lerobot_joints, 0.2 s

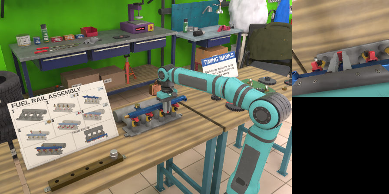R joints -1 -12 108 0 84 6, 532 11 108, 0 0 -100, 8 100 0, 13. Base. Camera -399 882 816, 71 -55 -44, -62 -78 -2
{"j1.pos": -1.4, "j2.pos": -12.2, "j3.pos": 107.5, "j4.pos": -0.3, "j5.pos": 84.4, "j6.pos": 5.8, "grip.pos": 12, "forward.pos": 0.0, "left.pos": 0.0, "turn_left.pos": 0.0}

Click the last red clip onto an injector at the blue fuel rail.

{"j1.pos": -1.3, "j2.pos": -10.8, "j3.pos": 106.2, "j4.pos": -0.3, "j5.pos": 84.2, "j6.pos": 5.7, "grip.pos": 0, "forward.pos": 0.1, "left.pos": 0.0, "turn_left.pos": 0.0}
